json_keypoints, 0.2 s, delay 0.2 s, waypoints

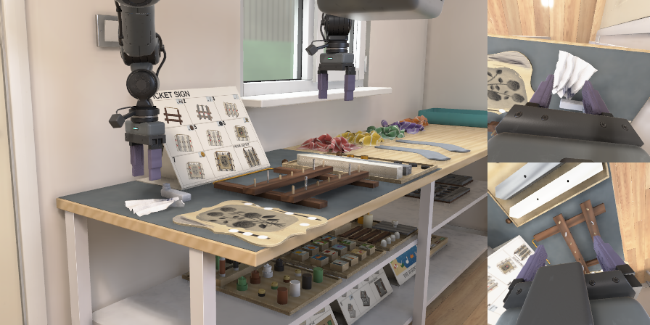R 254 -480 251, 0 0 -100, -91 42 0, 94. L 524 67 92, 0 0 -100, 97 -26 0, 55. Base. Camera -278 1056 354, 47 -86 -19, -88 -48 0
{"right": {"points": [254.6, -480.0, 371.4, 305.7, -504.1, 251.2, 202.7, -456.2, 251.5]}, "left": {"points": [524.3, 67.6, 211.9, 560.7, 57.5, 91.9, 487.9, 77.3, 91.9]}, "base": [0.0, 0.0, 0.000]}

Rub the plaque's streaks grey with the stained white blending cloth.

{"right": {"points": [254.5, -480.1, 371.4, 305.4, -504.7, 251.3, 202.8, -456.0, 251.6]}, "left": {"points": [527.4, 46.5, 147.9, 560.3, 29.0, 27.8, 493.4, 63.9, 28.1]}, "base": [-0.4, 0.1, 0.000]}
